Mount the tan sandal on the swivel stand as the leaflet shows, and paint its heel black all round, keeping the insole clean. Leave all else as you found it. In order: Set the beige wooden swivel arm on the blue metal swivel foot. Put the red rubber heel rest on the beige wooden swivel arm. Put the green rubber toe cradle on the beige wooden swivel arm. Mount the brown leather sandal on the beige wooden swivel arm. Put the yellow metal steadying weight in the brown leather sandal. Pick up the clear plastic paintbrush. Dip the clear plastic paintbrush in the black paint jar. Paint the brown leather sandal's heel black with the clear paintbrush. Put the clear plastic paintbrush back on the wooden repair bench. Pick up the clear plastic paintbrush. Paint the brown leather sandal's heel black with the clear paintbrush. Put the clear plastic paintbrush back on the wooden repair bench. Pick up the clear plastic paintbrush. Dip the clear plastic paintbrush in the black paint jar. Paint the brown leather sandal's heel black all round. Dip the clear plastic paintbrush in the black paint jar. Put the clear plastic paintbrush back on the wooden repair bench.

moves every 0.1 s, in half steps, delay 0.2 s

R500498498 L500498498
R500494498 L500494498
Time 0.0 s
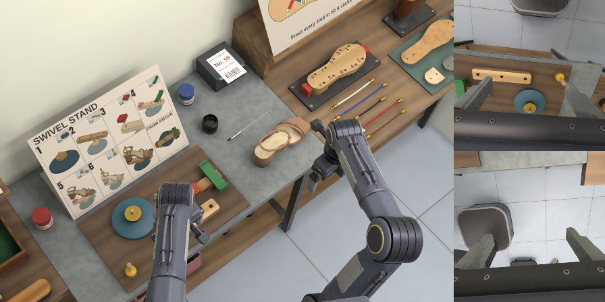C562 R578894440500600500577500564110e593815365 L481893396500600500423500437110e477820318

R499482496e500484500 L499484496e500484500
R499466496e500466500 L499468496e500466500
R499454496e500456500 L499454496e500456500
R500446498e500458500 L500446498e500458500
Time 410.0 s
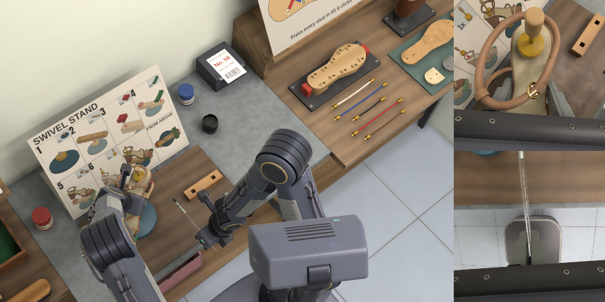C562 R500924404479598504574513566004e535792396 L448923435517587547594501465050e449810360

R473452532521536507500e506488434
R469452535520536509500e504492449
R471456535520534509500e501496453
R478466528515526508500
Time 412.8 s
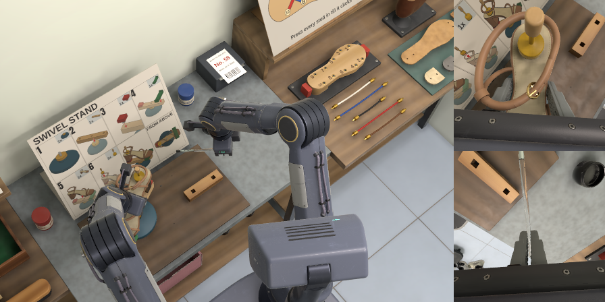C562 R515914474521597513497488599004e548807429 L448923435517587547594501465050e449810360

R505470602519454465500
R500470597517454465500
R492472594517452463500
R487472591519450465500
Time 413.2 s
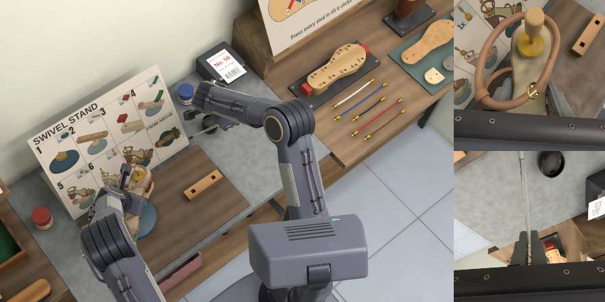C562 R518908498538587533461482590004e542813432 L448923435517587547594501465050e449810360

R481476586519450465500
R477478578519452465500
R474488569517456467500
R473498563514460472500
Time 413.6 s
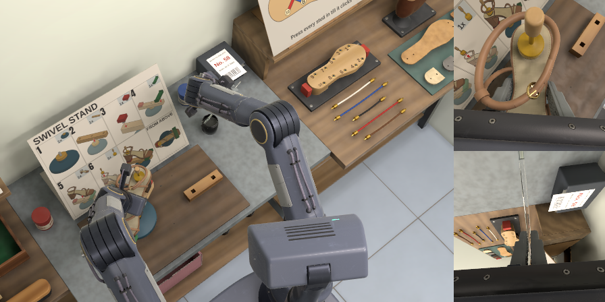C562 R516903517543571556429488569004e534819434 L448923435517587547594501465050e449810360

R476516542509470480500
R482532517507484491500
R485542494
R484548476
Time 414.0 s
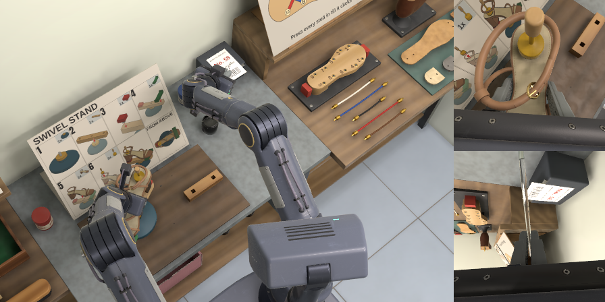C562 R512904531539557573412499547004e529826436 L448923435517587547594501465050e450810360

R486542474
R491528479
R494514487
R497504494
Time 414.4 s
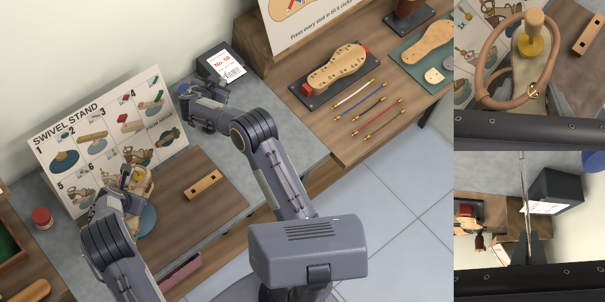C562 R509913528537555575411499545004e524831436 L448923435517587547594501465050e449810360

hold
R502498498
hold
hold
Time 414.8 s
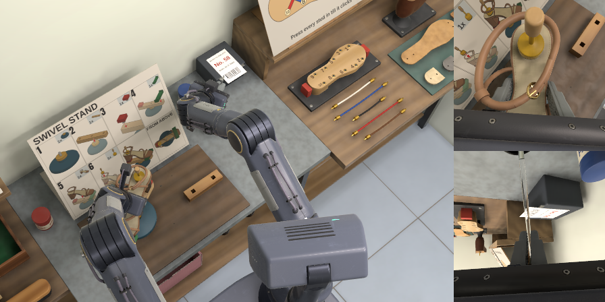C562 R508916527537555575411499545004e523832436 L448923435517587547594501465050e449810360

R502492502
R505484505
R508470513
R509460519
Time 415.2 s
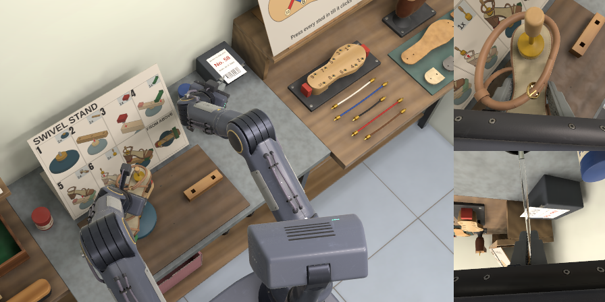C562 R508915527537555575411500545004e523831436 L448923435517587547594501465050e449810360

R513452516
R515450506498502502500
R518458483495512509500
R520474459492524517500e528470496
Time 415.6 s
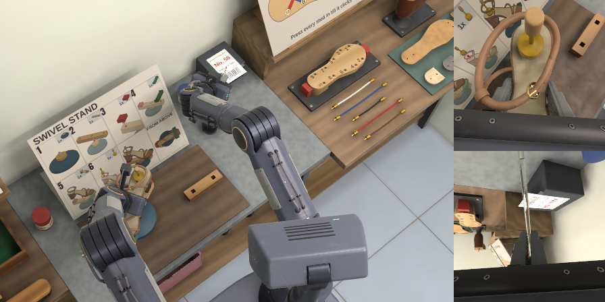C562 R510908530537555575411499545004e526828436 L448923435517587547594501465050e449810360

R521492440489534524500
R524504432486540530500
R520514420485546535500
R519520410483550537500
